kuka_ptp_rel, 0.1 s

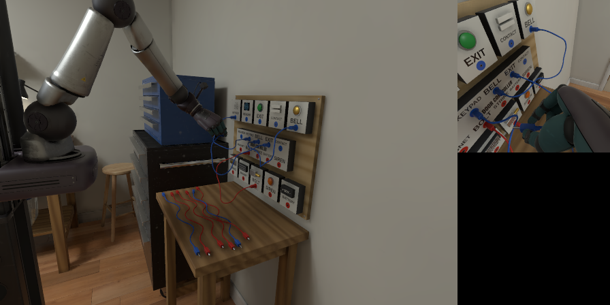R joints 22 33 49 108 87 -55 -8, 618 55 318, 64 23 -74, 24 -97 -10, 1, tips 16 35 124, 16 57 126, 7 45 63, -10 43 56, -22 42 51. Torso joints 729. Base. Camera 200 -785 456, 46 86 -23, 89 -46 4

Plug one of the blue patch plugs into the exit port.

PTP_REL {A1 -1.41, A2 1.29, A3 -0.52, A4 -4.86, A5 2.44, A6 -3.85, A7 -1.59}
GRIP(0.0)
